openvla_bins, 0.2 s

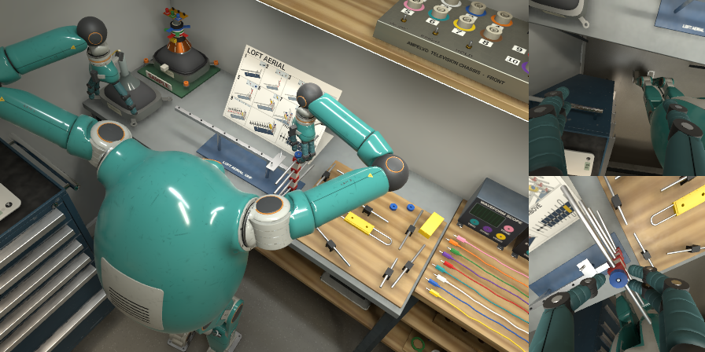R 109 -74 1304, -6 62 78, 47 71 -52, 31, tips 0 -25 145, 12 24 146, -12 24 146. L -453 -224 1228, -6 62 78, 89 39 -24, 126, tips 0 75 145, 12 -74 147, -12 -74 147. Base. Camera 1186, 6 -62 -78

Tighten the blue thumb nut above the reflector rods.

128 128 128 128 128 128 44 128 130 128 128 126 128 128 126 128 128 128 128 128 128 128 255 128 128 128 128 128 128 128 128 128 128 128 128
